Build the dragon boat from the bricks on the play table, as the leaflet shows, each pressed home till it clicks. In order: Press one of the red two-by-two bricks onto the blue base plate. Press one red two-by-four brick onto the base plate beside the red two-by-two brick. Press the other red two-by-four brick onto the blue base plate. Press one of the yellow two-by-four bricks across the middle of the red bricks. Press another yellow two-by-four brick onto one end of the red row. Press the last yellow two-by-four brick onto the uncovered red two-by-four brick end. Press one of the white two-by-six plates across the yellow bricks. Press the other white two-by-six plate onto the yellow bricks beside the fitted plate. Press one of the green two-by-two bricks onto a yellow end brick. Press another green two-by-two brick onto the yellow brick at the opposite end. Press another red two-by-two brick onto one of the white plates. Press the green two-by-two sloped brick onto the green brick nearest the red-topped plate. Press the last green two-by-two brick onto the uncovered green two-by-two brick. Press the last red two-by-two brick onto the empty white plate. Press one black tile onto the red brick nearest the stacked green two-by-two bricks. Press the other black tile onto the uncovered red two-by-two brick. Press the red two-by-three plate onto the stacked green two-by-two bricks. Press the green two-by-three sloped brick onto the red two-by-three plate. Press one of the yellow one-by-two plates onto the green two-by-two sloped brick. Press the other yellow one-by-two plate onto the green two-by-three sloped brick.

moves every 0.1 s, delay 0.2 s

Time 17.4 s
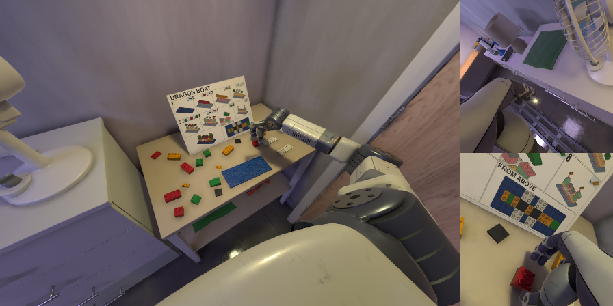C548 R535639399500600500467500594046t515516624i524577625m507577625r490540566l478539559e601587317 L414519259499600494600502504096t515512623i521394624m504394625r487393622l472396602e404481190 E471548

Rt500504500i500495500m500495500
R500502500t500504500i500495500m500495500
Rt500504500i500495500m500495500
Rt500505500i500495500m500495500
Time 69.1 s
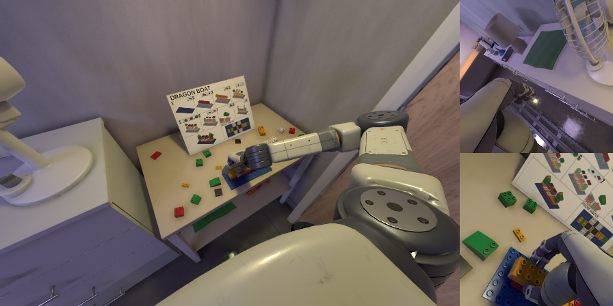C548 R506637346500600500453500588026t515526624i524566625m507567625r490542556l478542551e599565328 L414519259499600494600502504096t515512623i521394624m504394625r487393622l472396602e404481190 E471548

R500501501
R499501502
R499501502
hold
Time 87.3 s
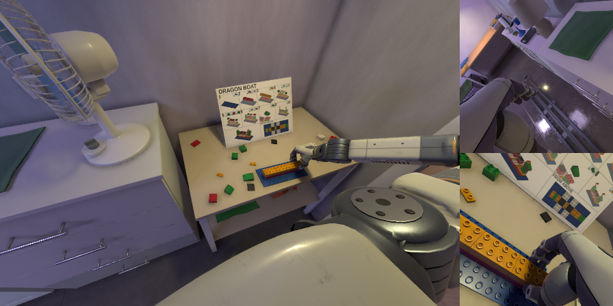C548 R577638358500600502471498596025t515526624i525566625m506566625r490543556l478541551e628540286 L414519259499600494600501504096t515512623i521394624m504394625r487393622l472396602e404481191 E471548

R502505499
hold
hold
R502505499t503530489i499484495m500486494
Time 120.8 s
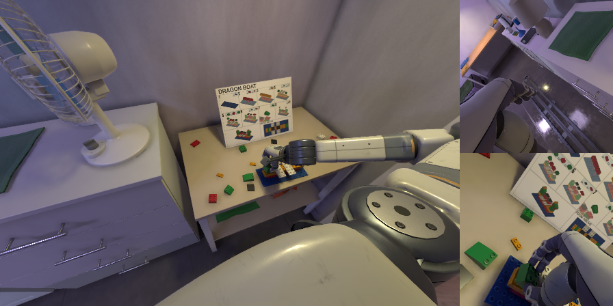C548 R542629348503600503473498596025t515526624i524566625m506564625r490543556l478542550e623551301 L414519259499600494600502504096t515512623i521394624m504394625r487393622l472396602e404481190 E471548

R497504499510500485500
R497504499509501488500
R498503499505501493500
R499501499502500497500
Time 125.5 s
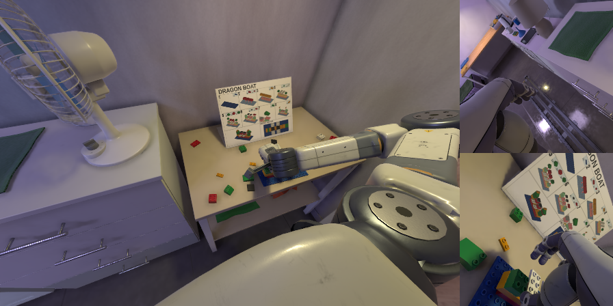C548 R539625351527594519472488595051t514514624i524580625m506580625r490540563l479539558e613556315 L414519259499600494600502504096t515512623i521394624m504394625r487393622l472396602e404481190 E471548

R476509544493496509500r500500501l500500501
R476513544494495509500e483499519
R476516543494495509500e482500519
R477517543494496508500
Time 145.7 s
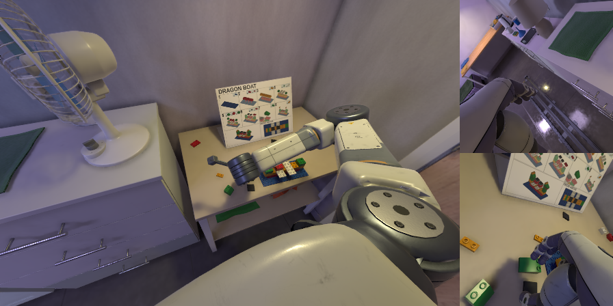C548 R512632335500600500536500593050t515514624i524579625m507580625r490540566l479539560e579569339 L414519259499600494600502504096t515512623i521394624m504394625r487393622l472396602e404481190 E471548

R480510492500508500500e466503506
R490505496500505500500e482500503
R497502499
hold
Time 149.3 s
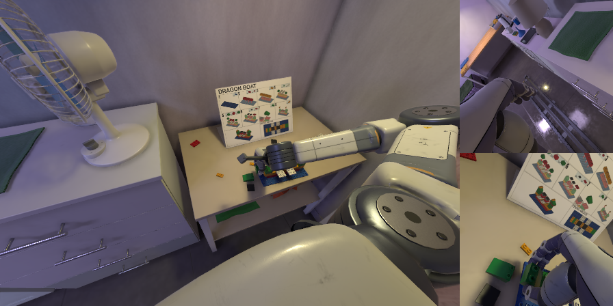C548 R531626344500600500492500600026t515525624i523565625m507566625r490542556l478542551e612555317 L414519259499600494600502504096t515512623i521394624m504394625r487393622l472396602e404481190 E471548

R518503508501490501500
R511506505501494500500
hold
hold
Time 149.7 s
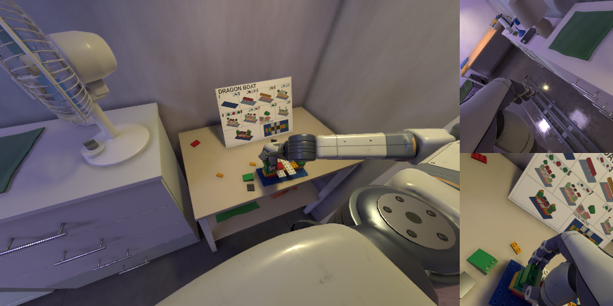C548 R540625348500600500475500597026t515525624i523565625m507566625r490542556l478542551e623552300 L414519259499600494600502504096t515512623i521394624m504394625r487393622l472396602e404481190 E471548

hold
hold
R500504500
R500507500
R499508500
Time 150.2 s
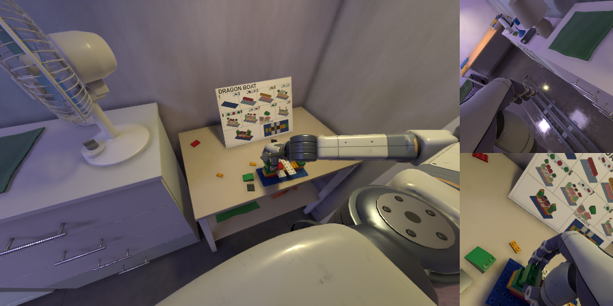C548 R541626348500600500474500597026t515525624i523565625m507566625r490542556l478542551e623552299 L414519259499600494600502504096t515512623i521394624m504394625r487393622l472396602e404481190 E471548

R499505500500501500500
R500502501
R500501502
R501501501
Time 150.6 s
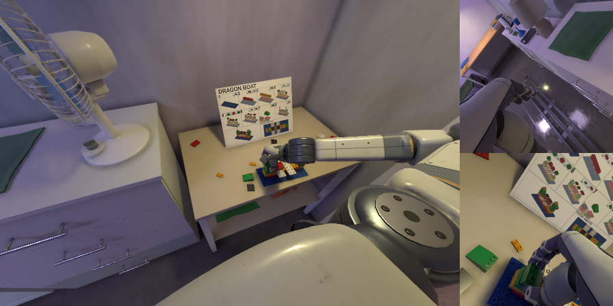C548 R541629348500600500474500597026t515525624i523565625m507566625r490542556l478542551e623553300 L414519259499600494600502504096t515512623i521394624m504394625r487393622l472396602e404481190 E471548

R502501500
R501501498
R500501497
R498501498
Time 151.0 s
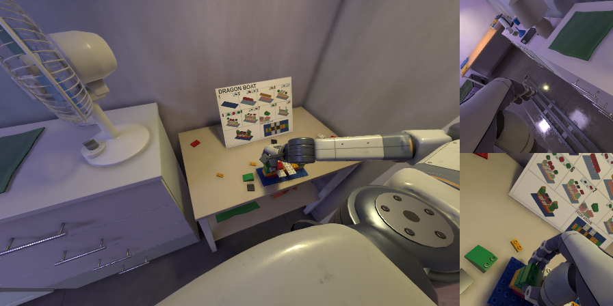C548 R541629348500600500475500597026t515525624i523565625m507566625r490542556l478542551e623553300 L414519259499600494600502504096t515512623i521394624m504394625r487393622l472396602e404481190 E471548

R498501500
R498501502
R500501503
R501501502
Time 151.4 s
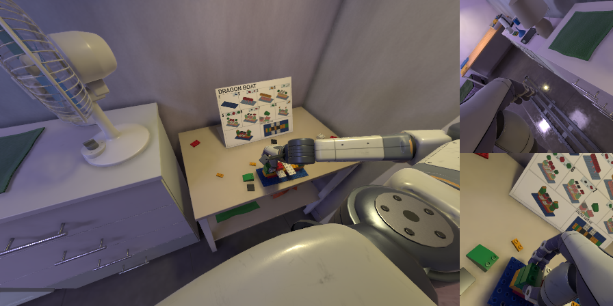C548 R541629348500600500475500597026t515525624i523565625m507566625r490542556l478542551e623553301 L414519259499600494600502504096t515512623i521394624m504394625r487393622l472396602e404481190 E471548

R501502500
R501505499
R501507498
R502510498
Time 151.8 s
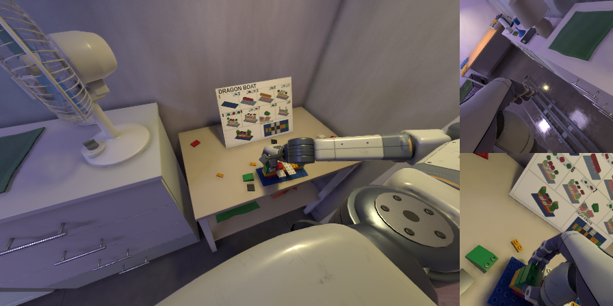C548 R541629348500600500475500597026t515525624i523565625m507566625r490542556l478542551e623553301 L414519259499600494600502504096t515512623i521394624m504394625r487393622l472396602e404481190 E471548

R502512498
hold
hold
R502506499
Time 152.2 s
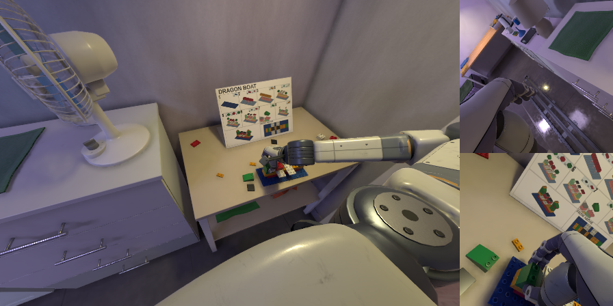C548 R541630348500600501474499597026t515525624i523565625m507566625r490542556l478542551e623553302 L414519259499600494600502504096t515512623i521394624m504394625r487393622l472396602e404481190 E471548

R502504499
R501503499
hold
hold
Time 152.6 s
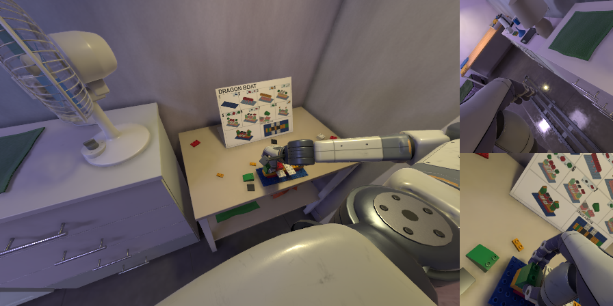C548 R541630348500600501475499597026t515525624i523566625m507566625r490542556l478542551e623553301 L414519259499600494600502504096t515512623i521394624m504394625r487393622l472396602e404481190 E471548

R501503499t502519495i499490497m499491497r500501500
R501502500t500507499i500497499m500497499
R501501500t500499500i500501500m500501500r500499500
Rt500497500i500503500m500503500r500499500
R501500500t500495500i500505500m500505500
R501497500t500495500i500507500m500506500r500500503l500498503
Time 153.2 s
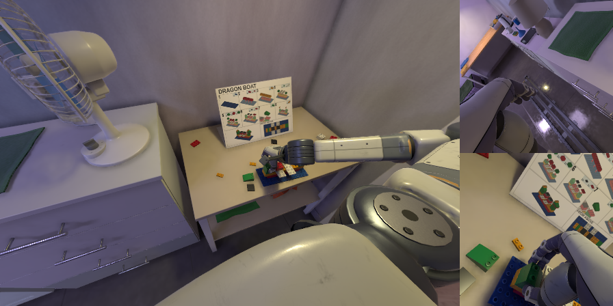C548 R541630348500600500475500597029t515523624i524567625m507567625r490542556l478542551e623553301 L414519259499600494600502504096t515512623i521394624m504394625r487393622l472396602e404481190 E471548

R502489501t500498500i500505500r500499504l501497505
R506482502500502500500i500502500r500499508l500499503e505500487
R519484507500509500500t500501500m499500500l501499505e508500480
R533490513500515500500e510500477
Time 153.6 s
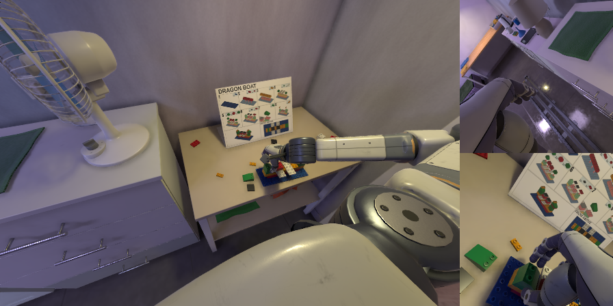C548 R541627348500600500475500597040t515519624i524574625m507573625r490541560l478540554e623552300 L414519259499600494600502504096t515512623i521394624m504394625r487393622l472396602e404481190 E471548

R542497517500519500500r500500502l501499504e509500476
R545500518500519500500
R546502518500520500500r500500501
R546502518500520500500
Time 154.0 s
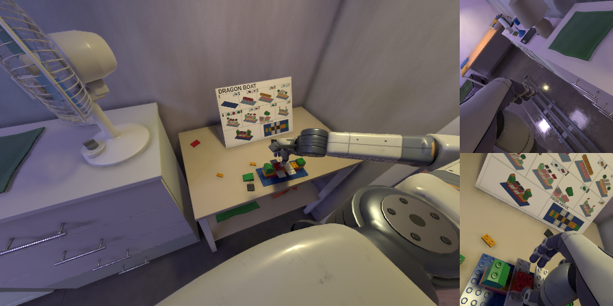C548 R555623353500600500495500600039t515520624i524574625m506573625r490540565l479539559e627552292 L414519259499600494600502504096t515512623i521394624m504394625r487393622l472396602e404481190 E471548

R545504518500520500500
R546504519500520500500
R546504519500520499500e500503494
R545504518500520499500
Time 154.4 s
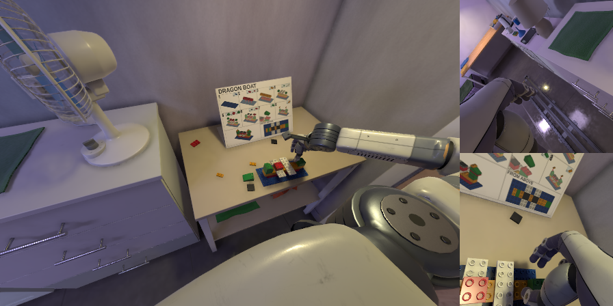C548 R573624361499600500523500597039t515520624i524573625m506573625r490540566l479539559e629552285 L414519259499600494600502504096t515512623i521394624m504394625r487393622l472396602e404481190 E471548

R545505518500520500500
R546505518500520500500
R545506518500520499500
R545506519500520499500
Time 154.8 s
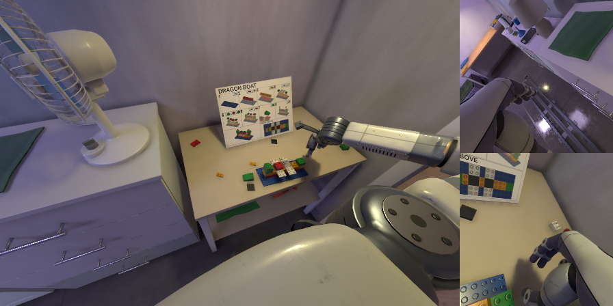C548 R592626368499600500549501587039t515520624i524573625m506573625r490540566l479539559e629552284 L414518259499600494600502504096t515512623i521394624m504394625r487393622l472396602e404481190 E471548

R545506518500520500500
R545506518500520500500e496504512 Le500499500
R546507518500520499500
R545507518501520499500
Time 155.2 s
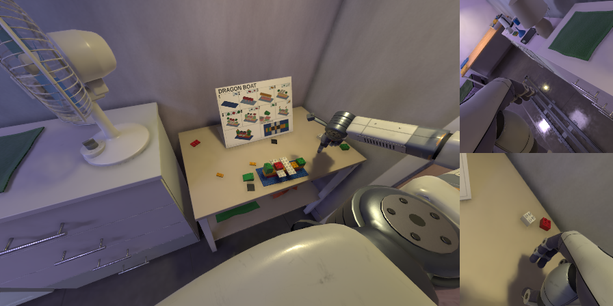C548 R610628375499600499572501570039t515520624i524573625m506573625r490540566l479539559e628552287 L414518259499600494600502504096t515512623i521394624m504394625r487393622l472396602e404481190 E471548

R546508518500520499500
R545507518500520499500
R544507518500520499500
R544508517500520500500
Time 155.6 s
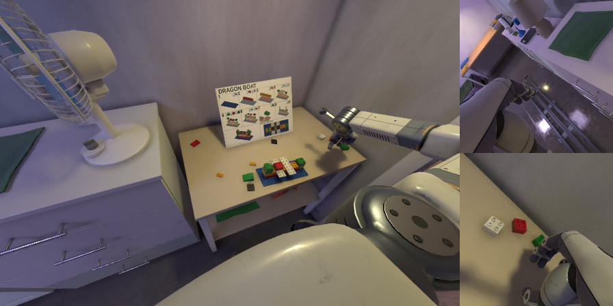C548 R629632383499600500588501547039t515520624i524573625m506573625r490540566l479539559e626553294 L414519259499600494600502504096t515512623i521394624m504394625r487393622l472396602e404481190 E471548

R541508516500518500500
R537508515500516499500
R530507512501513499500
R521506509501510499500
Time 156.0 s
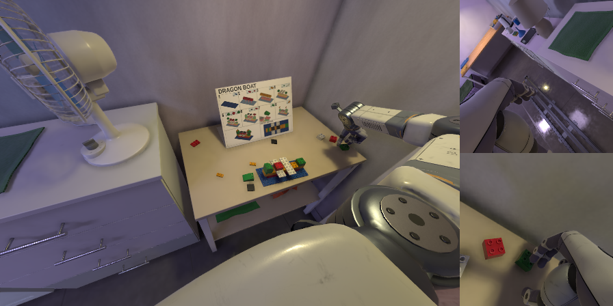C548 R646635390499600499598501522039t515520624i524573625m506573625r490540566l479539559e620553306 L414519259499600494600502504096t515512623i521394624m504394625r487393622l472396602e404481190 E471548

R512504504
hold
hold
hold
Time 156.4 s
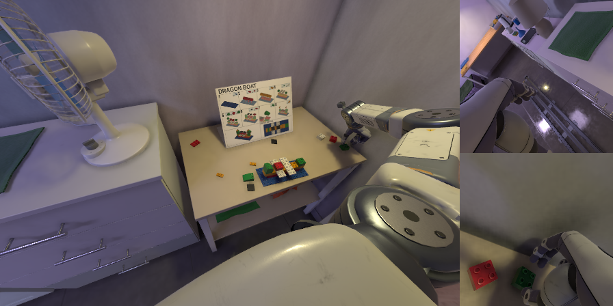C548 R653637393500600500599500510039t515520624i524573625m506573625r490540566l479539559e614555315 L414519259499600494600502504096t515512623i521394624m504394625r487393622l472396602e404481190 E471548

R501502500
R501504499
R500508499
R499510499
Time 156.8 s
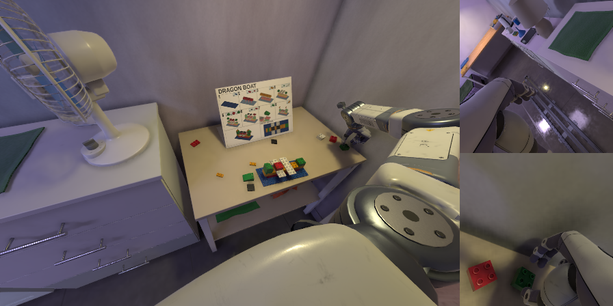C548 R654638393500600500599500510039t515520624i524573625m506573625r490540566l479539559e613556315 L414519259499600494600502504096t515512623i521394624m504394625r487393622l472396602e404481190 E471548

R500513500
R500513501
R500509501
hold
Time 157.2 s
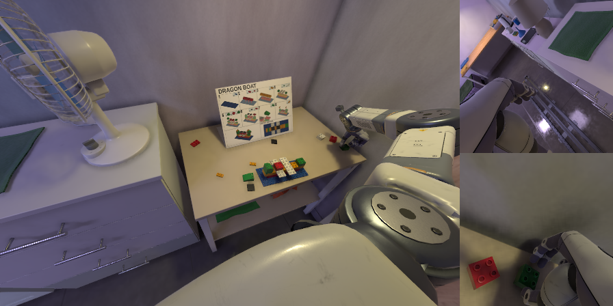C548 R654642393500600500599500511039t515520624i524573625m506573625r490540566l479539559e612557316 L414519259499600494600502504096t515512623i521394624m504394625r487393622l472396602e404481190 E471548

hold
hold
R500501500t500505500i500495500m500496500
R500503500
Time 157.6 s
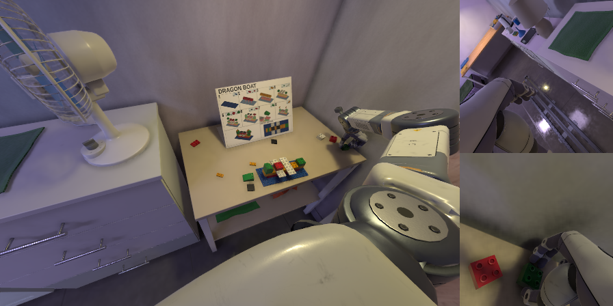C548 R654644393500600500599500511039t515520624i524573625m506573625r490540566l479539559e611558317 L414519259499600494600502504096t515512623i521394624m504394625r487393622l472396602e404481190 E471548

Rt500505500i500495500m500496500
Rt500504500i500495500m500496500
Rt500499500i500499500m500496500
Rt500504499i500498499m500499499
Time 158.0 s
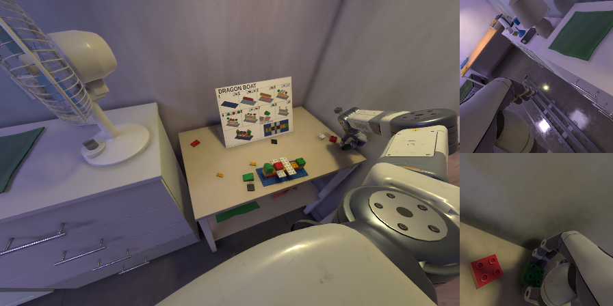C548 R654644393500600500599500511030t515524624i524569626m506569625r490540566l479539559e611558317 L414519259499600494600502504096t515512623i521394624m504394625r487393622l472396602e404481190 E471548

Rt501515496i499494498m500496498r500500498l500500498
Rt502525493i499490497m500492497r500500497
Rt503526492i498488497m500489496l501500497
Ri498487496r500500497
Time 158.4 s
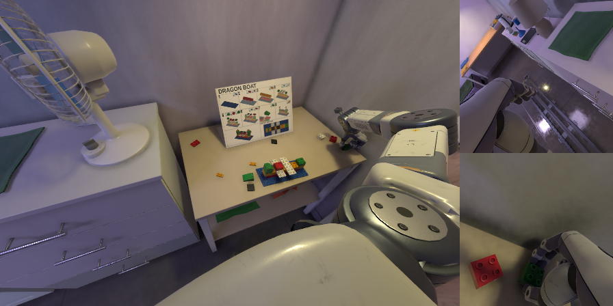C548 R654644393500600500599500511027t515526624i524568625m506568625r490540565l479539558e611558317 L414519259499600494600502504096t515512623i521394624m504394625r487393622l472396602e404481190 E471548

Rm499488496r500500497l501501497
R498496499500498500500
R496489498500497500500r500500497l500500498
R490485495500493500500i499487497l500500498
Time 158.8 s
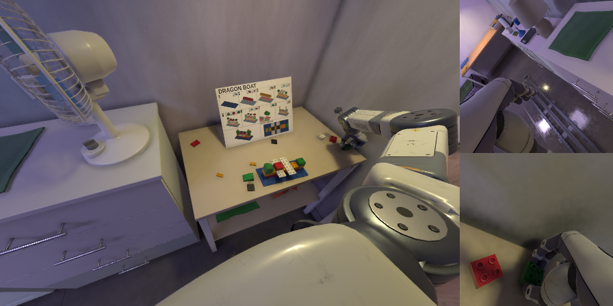C548 R654644393500600500599500511026t515527624i523568625m506568625r490540561l479540555e611558317 L414519259499600494600502504096t515512623i521394624m504394625r487393622l472396602e404481190 E471548

R482487492500488500500
R475490488500483500500r500501497l500501498
R472491487500481500500
R471491487500480501500
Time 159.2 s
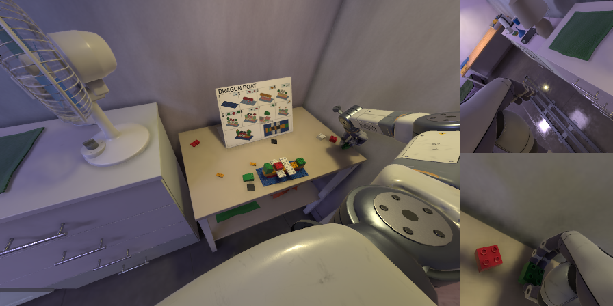C548 R648639390500600500597500523026t515527624i524567625m506568625r490540559l479540553e616555311 L414519259499600494600502504096t515512623i521394624m504394625r487393622l472396602e404481190 E471548

R470491487500480501500e516500469 Le499500500
R470492486500480501500r500501499l500501499
R470493486500480500500
R471493486500480500500
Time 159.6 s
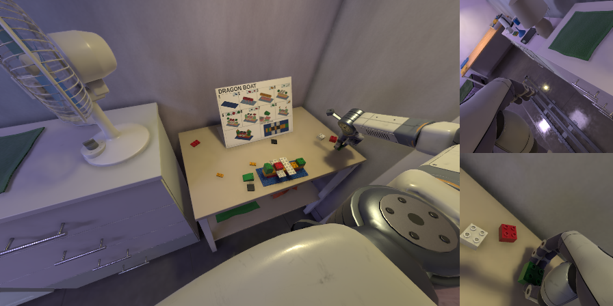C548 R637635385500600500587500549026t515527624i524567625m506568625r490541557l479541552e624553298 L414519259499600494600502504096t515512623i521394624m504394625r487393622l472396602e404481190 E471548

R471493487500480500500r499502499
R471493487500481501500
R471494486499480501500
R471494487500480501500
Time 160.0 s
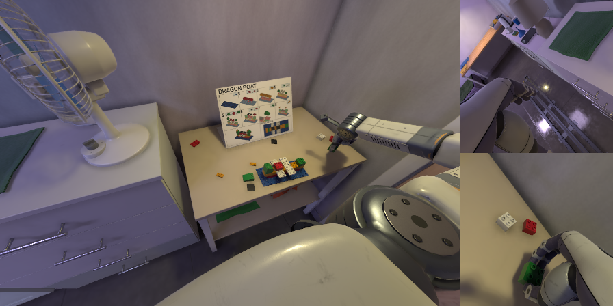C548 R625633379501600500570499571026t515527624i524567625m506568625r490543556l478541551e628553288 L414519259499600494600502504096t515512623i521394624m504394625r487393622l472396602e404481190 E471548

R471494486500480500500e504500482
R471494486500481500500e504500483
R471493487500481500500e503499485
R470494487500480501500
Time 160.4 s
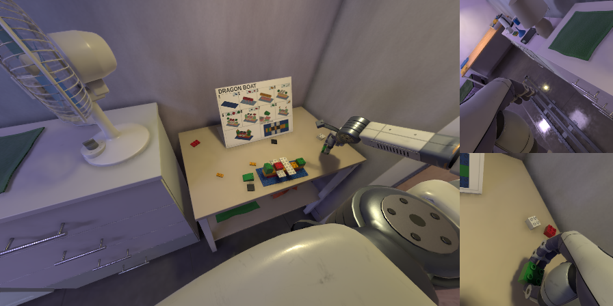C548 R613630374500600500548500588026t515527624i524567625m506568625r490543555l478542551e630551280 L414519259499600494600502504096t515512623i521394624m504394625r487393622l472396602e404481190 E471548

R470494487500480501500
R471495486499480501500
R471495486500480500500
R471495487500480500500
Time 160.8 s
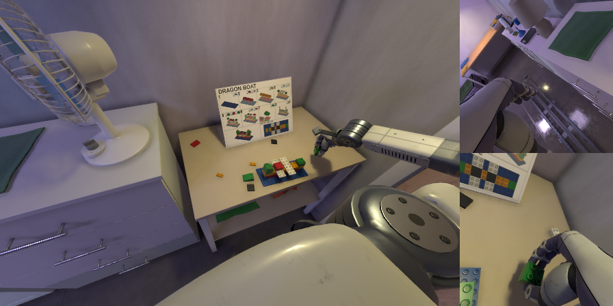C548 R601628368500600500522500598026t515527624i524567625m506568625r490543555l478542551e631551275 L414519259499600494600502504096t515512623i521394624m504394625r487393622l472396602e404481190 E471548

R471495487500480500500e500498495
R472496487500481501500
R474497488500483501500
R478498490500486500500
